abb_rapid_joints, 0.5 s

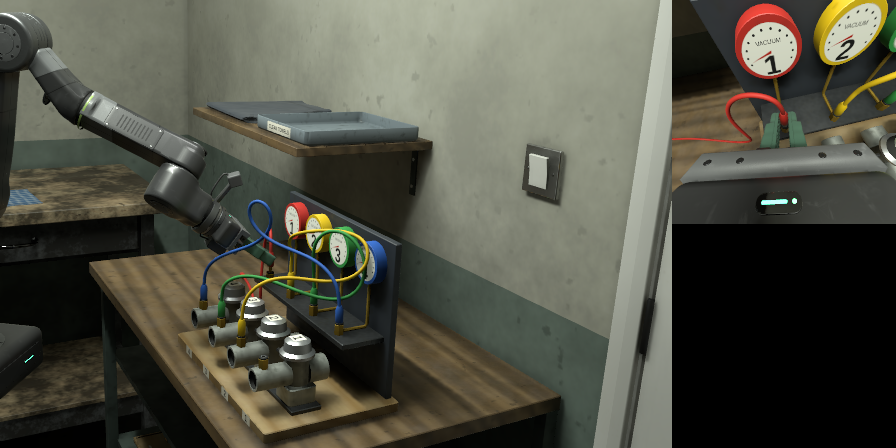R joints -5 27 88 54 22 -66, 652 82 180, 71 37 -60, 46 -89 0, 12. Torso joints 432. Base. Camera 954 -1321 648, -12 96 -27, 99 13 5
MoveAbsJ [-5.0,26.7,88.4,53.8,22.4,-65.6], vmax, fine, tool0;
g_MoveTo 11.5;
Set_torso [432.1];
Set_base [0.0,0.0,0.0];

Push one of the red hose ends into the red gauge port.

MoveAbsJ [-4.8,27.4,88.7,55.7,22.1,-67.8], vmax, fine, tool0;
g_MoveTo 0.3;
Set_base [0.2,0.0,0.0];
